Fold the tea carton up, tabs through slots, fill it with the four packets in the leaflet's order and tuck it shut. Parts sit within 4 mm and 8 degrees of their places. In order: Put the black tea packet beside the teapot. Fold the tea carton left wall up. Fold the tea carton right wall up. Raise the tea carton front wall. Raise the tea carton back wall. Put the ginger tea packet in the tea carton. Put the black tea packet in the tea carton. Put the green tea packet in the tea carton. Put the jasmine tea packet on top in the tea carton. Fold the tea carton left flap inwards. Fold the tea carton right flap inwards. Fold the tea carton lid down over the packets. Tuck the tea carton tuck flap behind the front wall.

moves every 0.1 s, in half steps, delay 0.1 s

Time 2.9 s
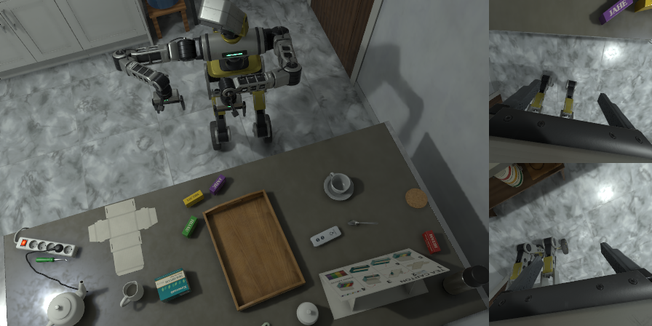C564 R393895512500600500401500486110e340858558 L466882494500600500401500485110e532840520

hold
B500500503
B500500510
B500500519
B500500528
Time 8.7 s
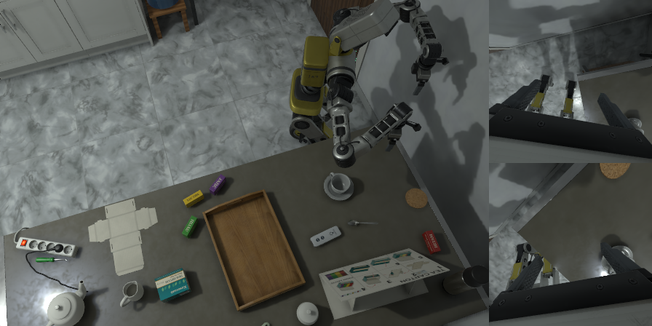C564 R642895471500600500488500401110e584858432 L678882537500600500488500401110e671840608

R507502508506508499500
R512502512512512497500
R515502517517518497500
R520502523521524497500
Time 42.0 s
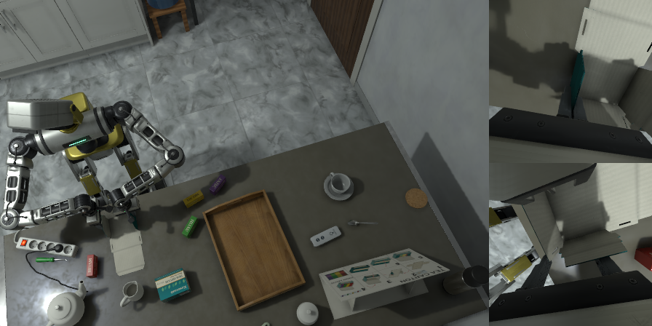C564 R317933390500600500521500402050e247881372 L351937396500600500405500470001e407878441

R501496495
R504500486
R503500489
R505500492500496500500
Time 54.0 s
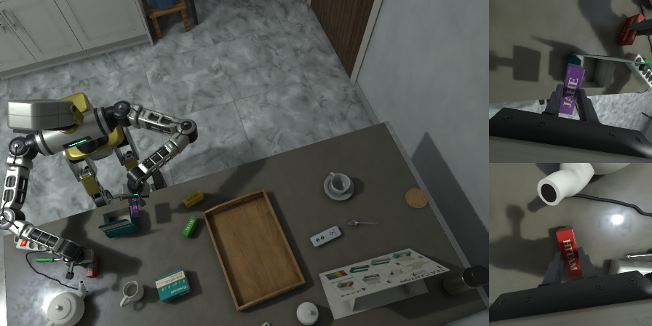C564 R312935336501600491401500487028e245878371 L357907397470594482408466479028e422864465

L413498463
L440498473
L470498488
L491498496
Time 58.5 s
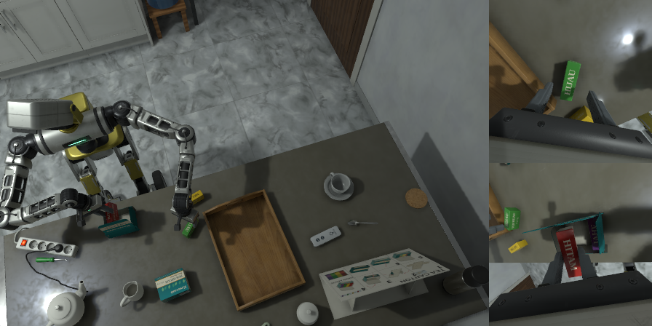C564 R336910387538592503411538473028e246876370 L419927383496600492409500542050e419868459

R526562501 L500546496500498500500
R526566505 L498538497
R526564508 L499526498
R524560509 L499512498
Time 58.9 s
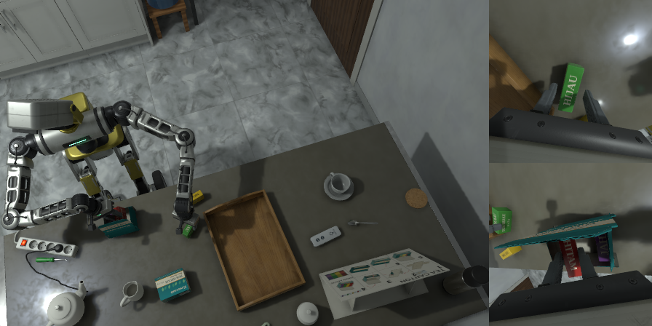C564 R341924388538592503411538473028e250883372 L419935382496600492409500542050e419871458

R520556507 L499502498498500501473
R515542505 L500500500
R509526504 L501500502500500500500
R507512503
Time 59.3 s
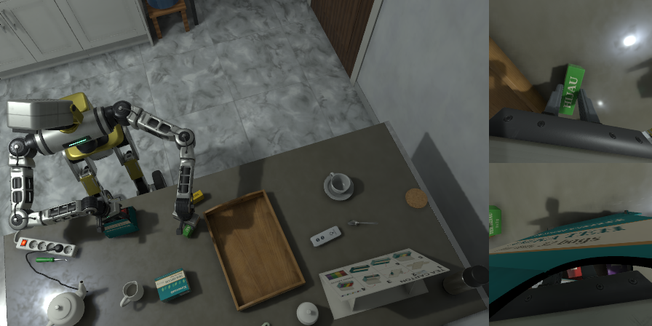C564 R345933389538592503411538473028e253888374 L418935382496600492409500542029e419871458

R502504499500500500510 L500500500
R499500498500500500509 L500500500500500500493
L500500500500500500504
hold
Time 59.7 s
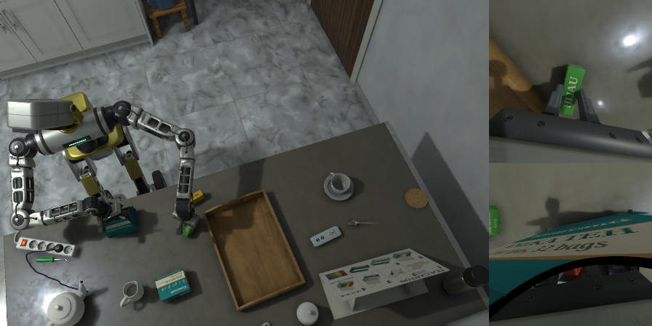C564 R345934389538592503411538473037e253888374 L418935382496600492409500542028e419871458

hold
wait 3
R491474496 L496472500
R480448493500498500500 L488444503500498500500
R463428489497492499500e467458484 L460428512500488500500e505466513
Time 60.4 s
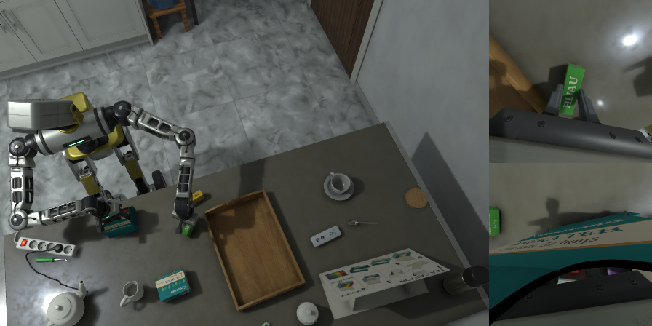C564 R343928389539592503412538472037e251886373 L417929382496600492409500541028e419869459

R451424487495484499463e452454486 L433428521502480499500e509464515
R449438488489464493500e440466494 L412436529502474499500
R452460489482444490500 L401448533501472502500
R452474489478436490500 L397454533501472502500
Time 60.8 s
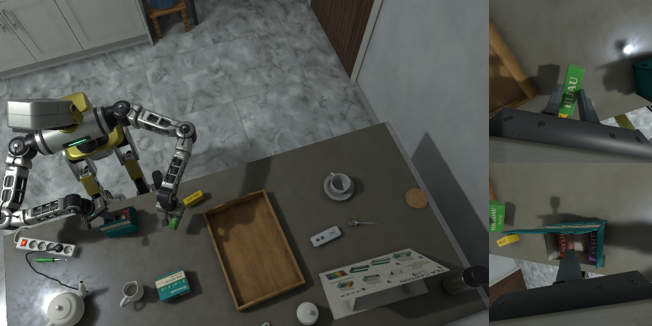C564 R333916386541591504421538453000e242879371 L402917387498600491404501526028e421864461

R450480490477434488500 L397454533503470501500
R447486489476434486500 L395454534503470501500
R446490490475436485500 L394452533500470500500
R446494490472436484500 L393456531500470500500e479472457
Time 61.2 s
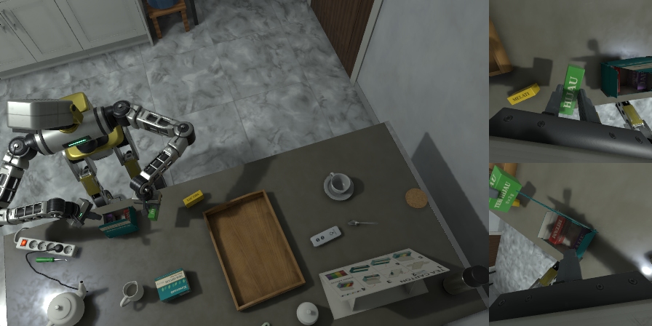C564 R322912384547588510458532415000e227877374 L380906394500600492400501504028e420860459

R444498489472438484500 L391460525501472502500e470466446
R444504489471438482500 L388476508501472502500
R447510489471440482500 L386494488500472500500
R452514489475450485500 L393514468498474501500
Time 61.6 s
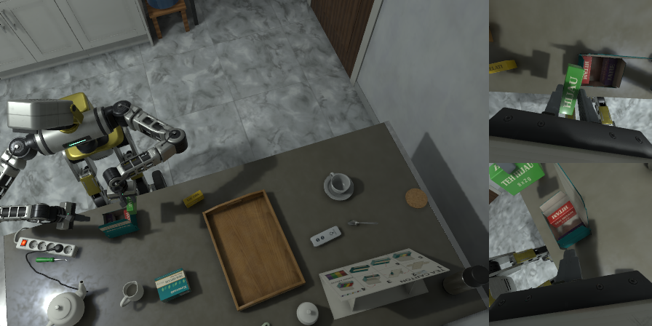C564 R308912381553584515511511401000e208877382 L352900397503600492402501480028e410854442

R460516491478460487500 L405526457498480501500
R476510495486478492500 L425528461499488503500
R493504500496492498500 L448522468
L474512483498500501500
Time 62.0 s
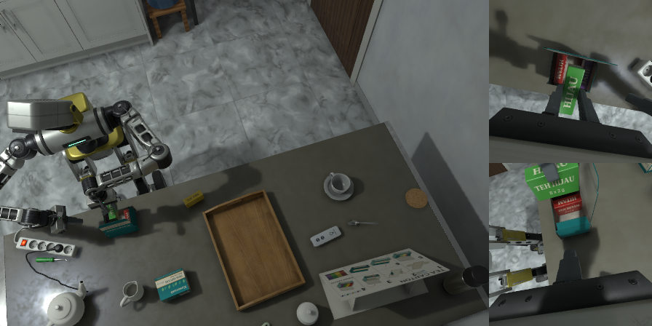C564 R303914380555582517529500404000e202877387 L336904390503600492405500470028e399855430

hold
hold
hold
L503516493
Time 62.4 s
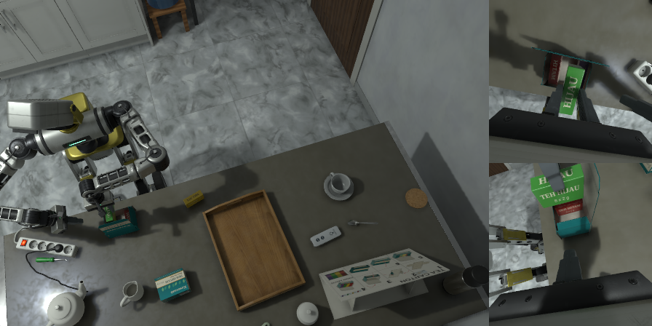C564 R303915380555582517530500405000e202877387 L334905388503600491405500470028e396856428

L505534488
L503552489
L499562491e498528497
L500566496e496526498
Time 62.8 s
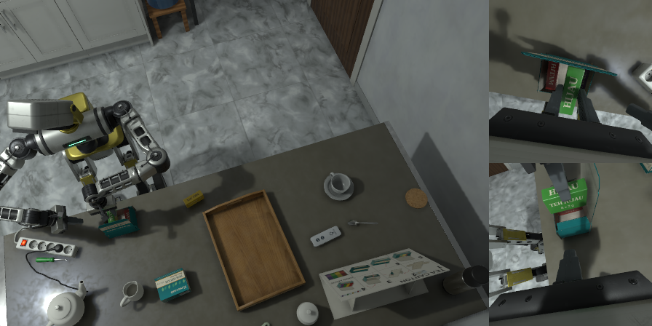C564 R303914380555582517530500405000e202876387 L335916386503600492405500470028e396861427

L500566500
L496562500
L492554498
L495540499
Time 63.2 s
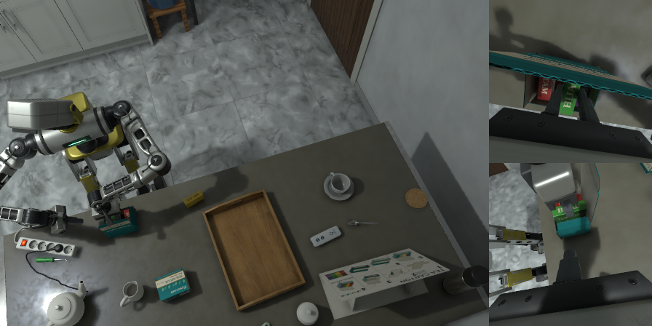C564 R303915380555582517530500405000e202876387 L334930386503600492405500470028e394868427

L497526499
L500514500
L500504500500500500510
L500498500500500500509
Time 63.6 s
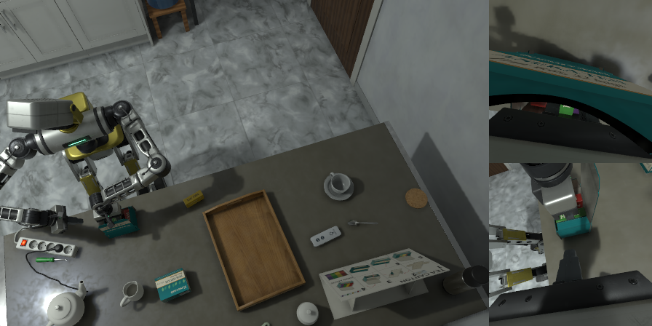C564 R303915380555582517530500405000e202876387 L334933386503600491405500470038e394870427

L500494500
L500470500
L507440500500500500533
L531420509500508500500
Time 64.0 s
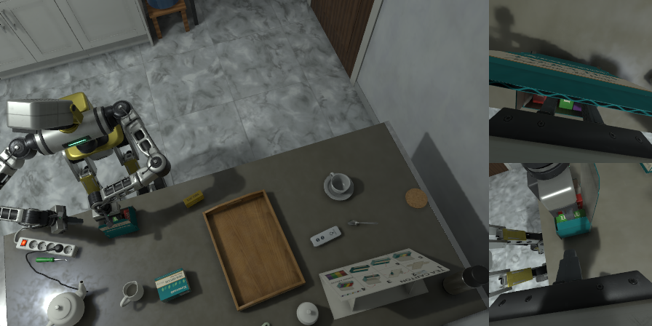C564 R303915380555582517530500405000e202876387 L334926386503600491405500470037e395867427

Re500502500 L559418521503520501500e550452540
L587446530503534501500e567468562
L608480536502544499500e579486586
Re499494498 L616500543502548499500
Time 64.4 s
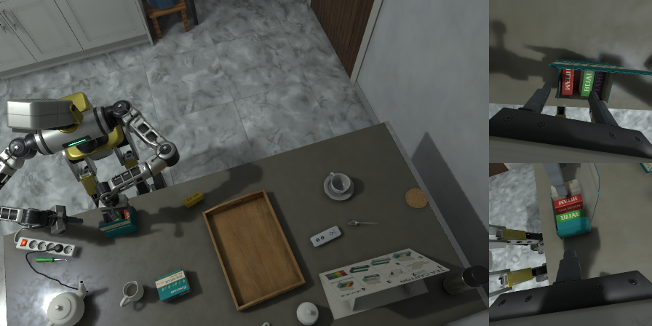C564 R303915380555582517530500405000e202877387 L352915392501600492400500494070e409860440

L616504543503550501500
L616504543503550501500
L618506542502550499500
L618506542502552499500
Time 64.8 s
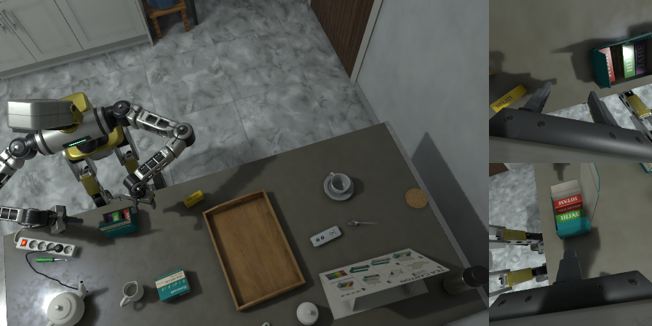C564 R303915380555582517530500405000e202876386 L375915400497600493404499526070e419861458

L616506543502552499500
L615504541500550500500
L617504540498550501500
L617506540497550499500
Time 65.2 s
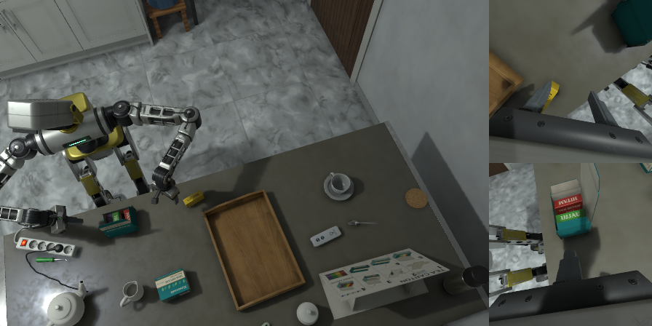C564 R303915380555582517530500405000e202876386 L404916411494600494424499564070e425863484

L607512539499548498500
L573528524500538500500e501498530
L535542512500524500500
L512528505499512498500
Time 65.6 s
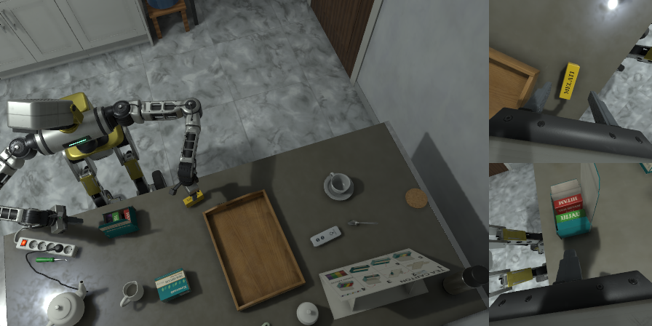C564 R303914380555582517530500405000e202875386 L420922416492600495444500583070e425863491

L503510501
hold
hold
L498516501500500500480
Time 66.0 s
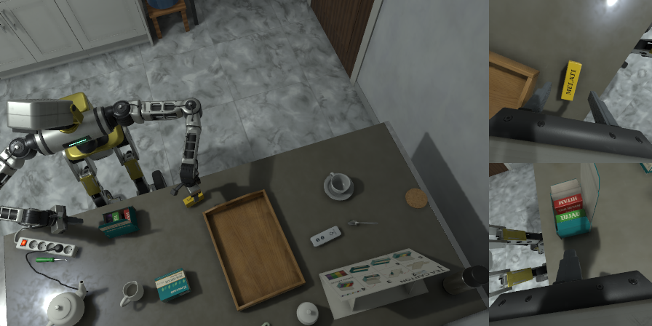C564 R303915380555582517530500405000e202876386 L421923417493600495446500584070e425863491

L497532499
L497542499500498500500
L496544498
L496536498
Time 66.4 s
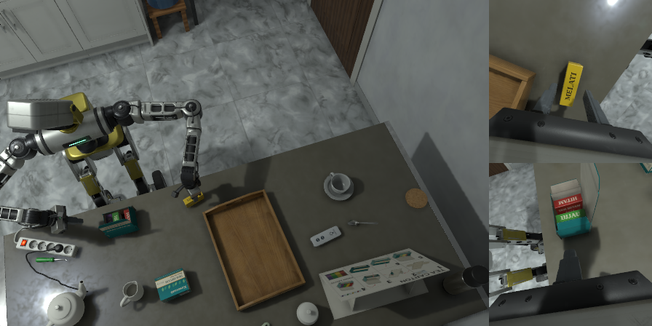C564 R303915380555582517530500405000e202876386 L420931417493600495445500584050e425865491

L497526499
L500514500
hold
hold
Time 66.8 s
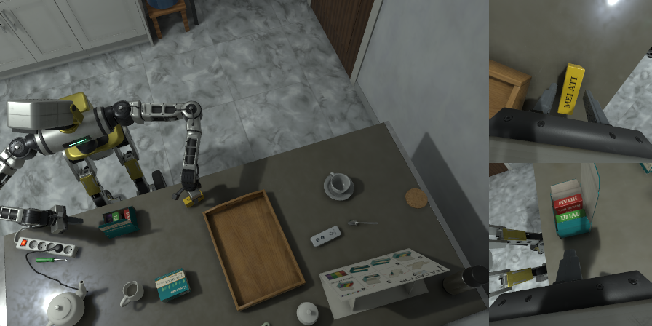C564 R303915380555582517530500405000e202876386 L420936416493600495445500584050e425866490

L500498500500500500473
hold
hold
hold
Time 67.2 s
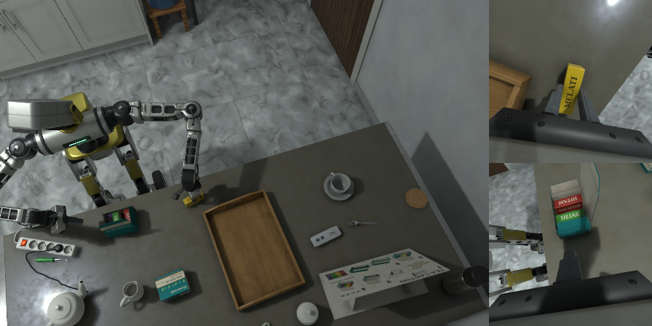C564 R303915380555582517530500405000e202876386 L420935416493600495445500584028e425866490

hold
L500500500500500500493
L500500500500500500504
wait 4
L496472500
L487444498500496500500
L459428497502480496500
L429428493503464493500
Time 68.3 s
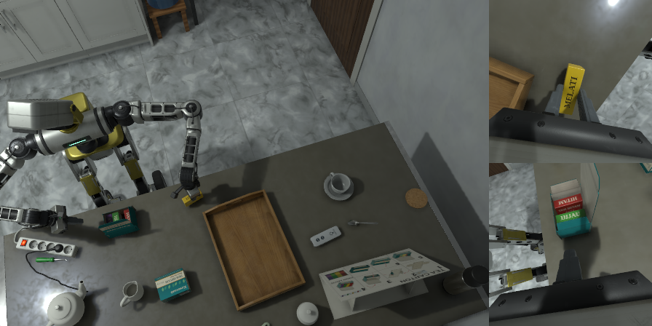C564 R303915380555582517530500405000e202876386 L419929416493600494444501583028e425865491

L409436491503454493500
Re500500500 L397448491503450493500e500482453
L393454492502450492500e496480435
L393454492499450491500e492480423
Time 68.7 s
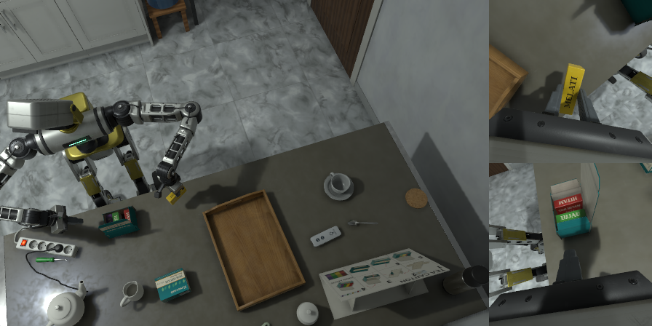C564 R303915380555582517530500405000e202875386 L397914414501600495418504557028e425860481

L393454492498448492500e487478415
Re500504500 L393456492498448492500e473470400
L392458487498448492500e461462391
L394460482495448491500
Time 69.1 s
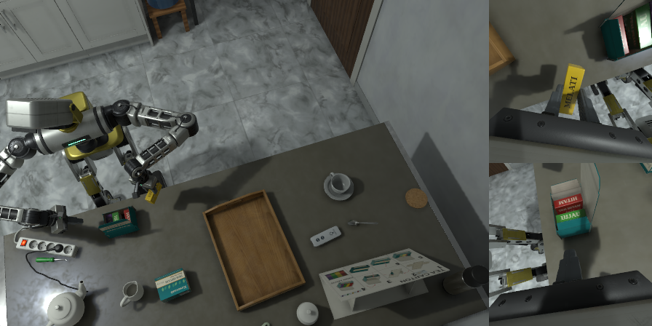C564 R303915380555582517530500405000e202876386 L373904412510599496403511522028e419854459

L396474466493448492500
L399492448493448492500
L413512431493454492500
L428526422492464495500
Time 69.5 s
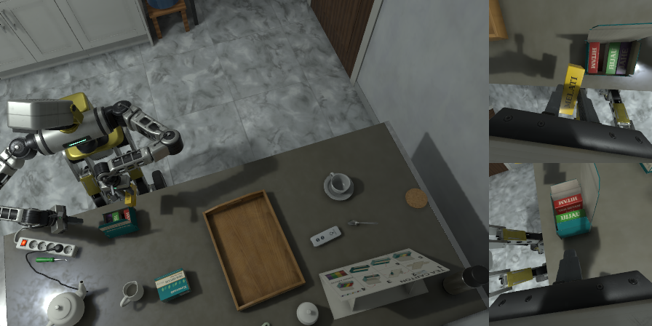C564 R303915380555582517530500405000e202876386 L351900403519598497403518483028e402849435

R500500500 L447528434495480499500
L464522451
L482512473
hold
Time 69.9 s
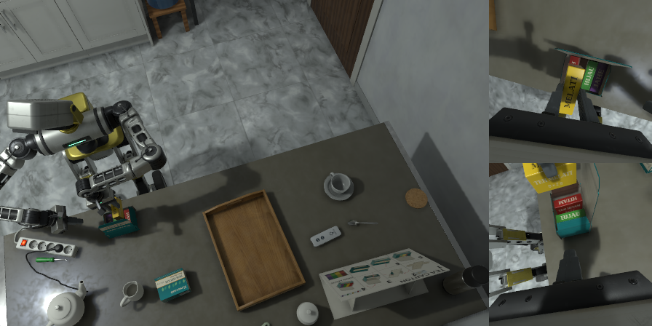C564 R303915380555582517530500405000e202876386 L340905391521598498406519470028e392851426

L501500497500500500500
hold
hold
L501522495
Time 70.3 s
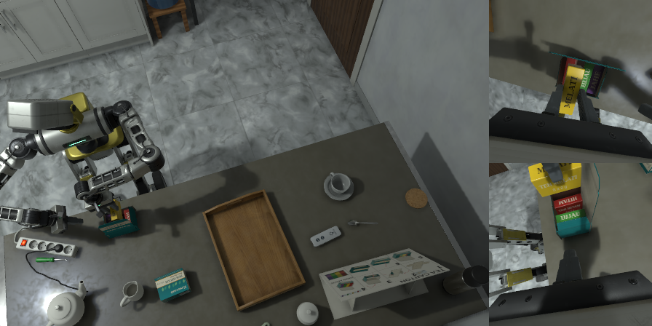C564 R303915380555582517530500405000e202876386 L340905390521598497406519470028e392851426

L505544488e501518497
L505562488e497524495
L500568493
L500558496
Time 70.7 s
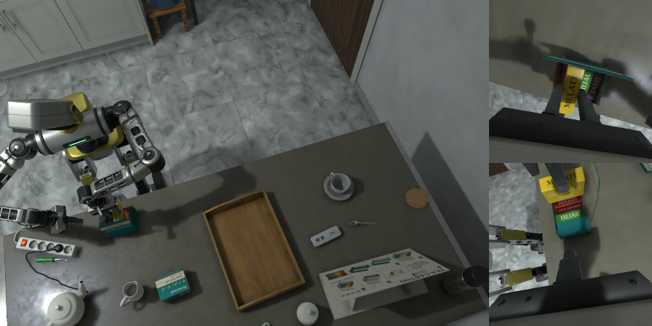C564 R303915380555582517530500405000e202876386 L340913388521598498406519470028e391854425

L499542498
L495524499499500503500
L495510499499500505500
L500506500495500515500
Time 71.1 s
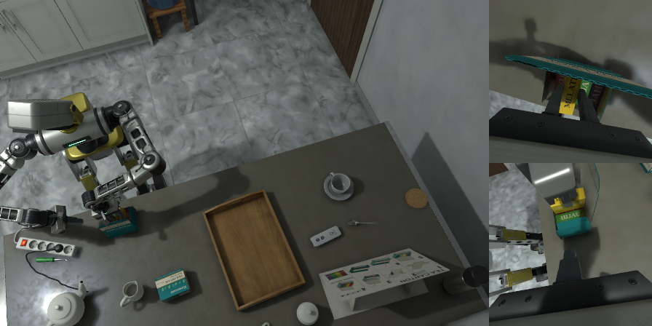C564 R303915380555582517530500405000e202876386 L340923387520598497406518470028e391860424

L507510503491500524500
L509522504493500523500
L508534505497500518500
L508544505
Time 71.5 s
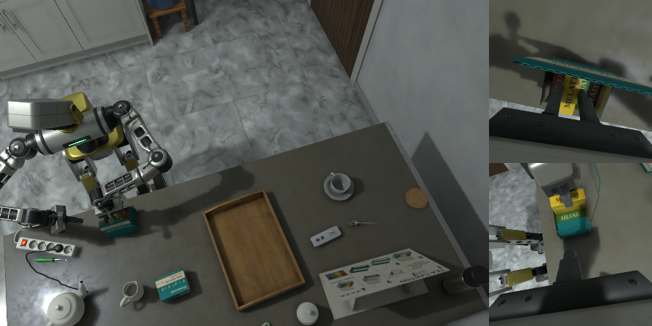C564 R303914380555582517530500405000e202876386 L340924387505599491405502470029e399863430

L510552506
L510554506503498501490
L503544505501500502500
hold
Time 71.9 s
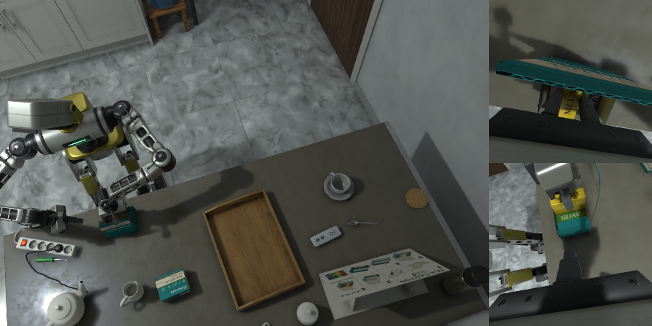C564 R303915380555582517530500405000e202876386 L341928388503600491405500470029e400866431

L503538505503500501508
hold
hold
hold
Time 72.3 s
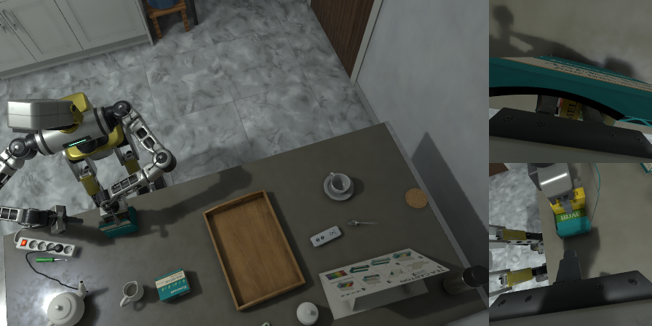C564 R303915380555582517530500405000e202876386 L341933388503600492405500470037e400868431

L500494500
L499472498
L501444497e502462499
L502418499
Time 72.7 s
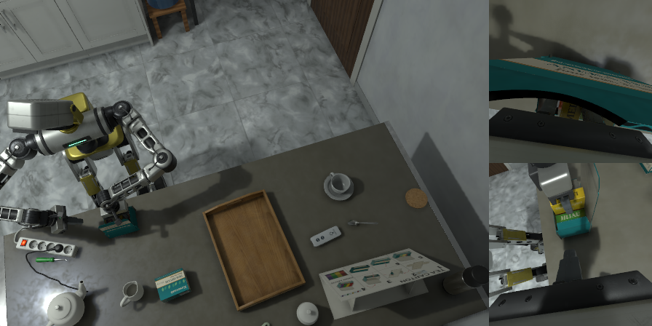C564 R303914380555582517530500405000e202876386 L341929388502600492405500470037e400864431

L500404500
L500416500
L500440500
L500470500
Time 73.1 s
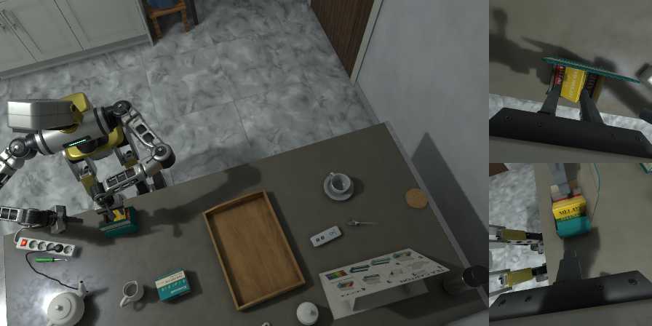C564 R303914380555582517530500405000e202876386 L341912388502600491405500470037e401857432

hold
L499500498
hold
L500504500501500497529
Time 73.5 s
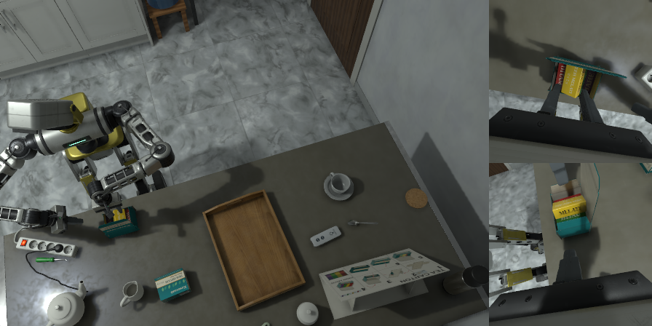C564 R303915380555582517530500405000e202876386 L341908388502600492405500470037e401855432

L497518499503500493500
L492534498505498488500
L489552497505498481500
L491564496506498475500
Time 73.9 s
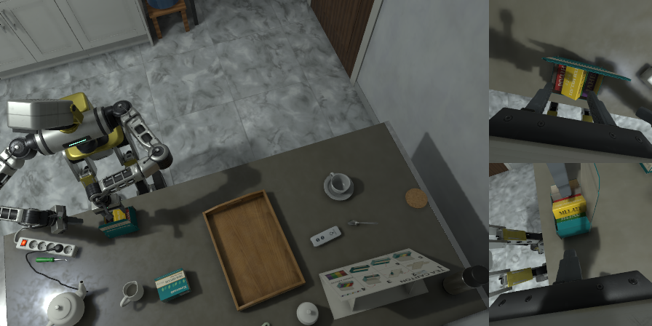C564 R303915380555582517530500405000e202876386 L340912388507600494405505469066e398856429

L493568497504500484500
L497562499501500495500e484524489
L500548500
L500532500
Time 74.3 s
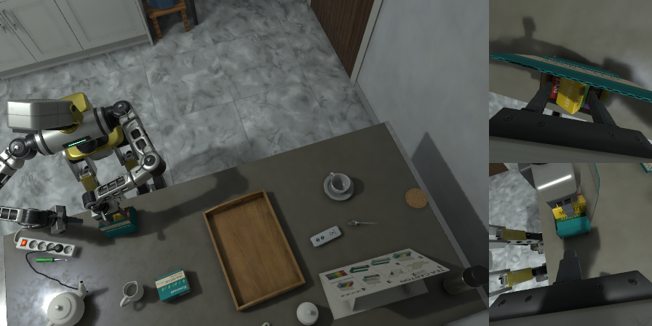C564 R303915380555582517530500405000e202876386 L339927387519598497407518469066e390862424

L504516502
L508504502
L508494502502500492500
L504486502505500485492
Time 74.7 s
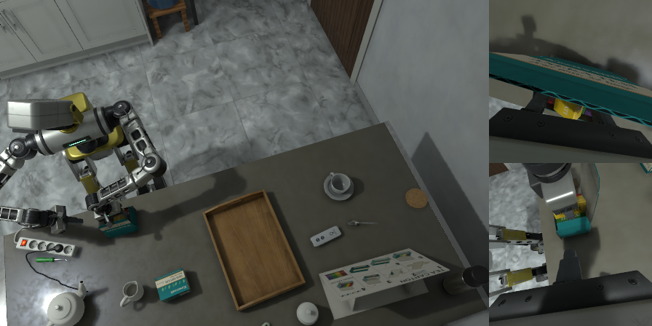C564 R303914380555582517530500405000e202876386 L340930387520598497407518469066e390863424

L503482501506500483500
L504482500506500483492
L503484501504500486500
L501486502504500491492
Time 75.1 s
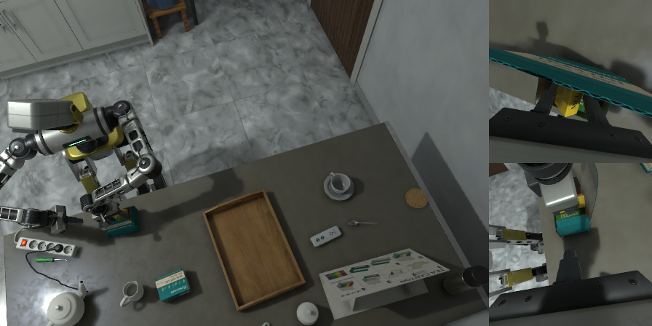C564 R303915380555582517530500405000e202876386 L341927388532595501410531470050e385860421

L501488502503500493500
L500490500501500495500
L500492500501500495500
L502492499
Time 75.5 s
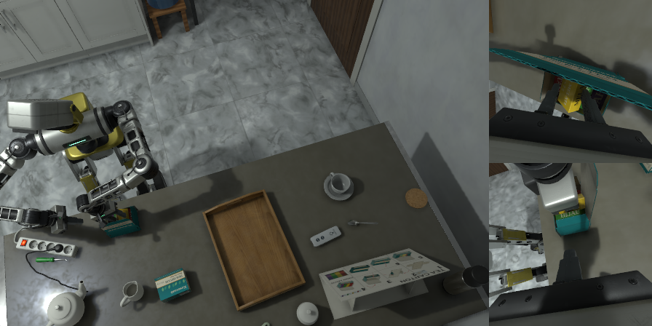C564 R303915380555582517530500405000e202876386 L341924388537593503412536471042e383859420

hold
hold
hold
L501506502501502513520
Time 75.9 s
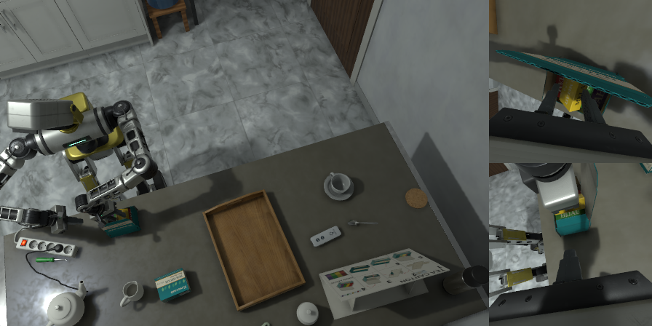C564 R303915380555582517530500405000e202876386 L341923388538593503412537471042e383858420

L501514502502504527500
L501526502498502532500
L498534501494500529500
L498532501495500519500
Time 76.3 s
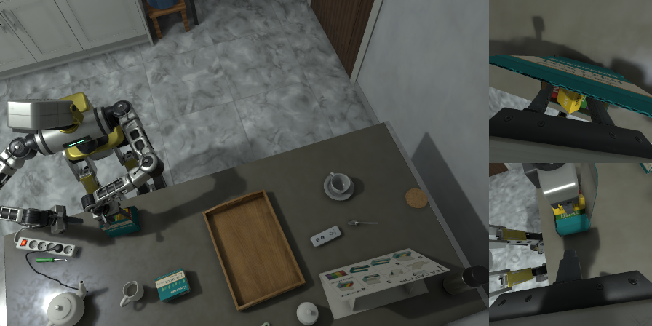C564 R303915380555582517530500405000e202876386 L341927388520598502406520472062e392863425

L500524500e509510507
L500514500
L500506500
L505502501
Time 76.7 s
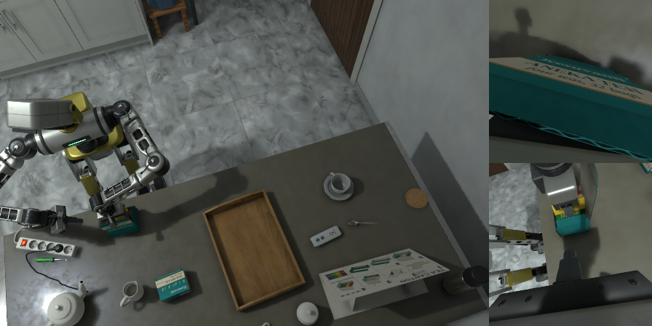C564 R303915380555582517530500405000e202875386 L341932388514599500405514472062e394865426

L508500502
L508500502501500497500
L507498500501500495500
L505496501504500491500
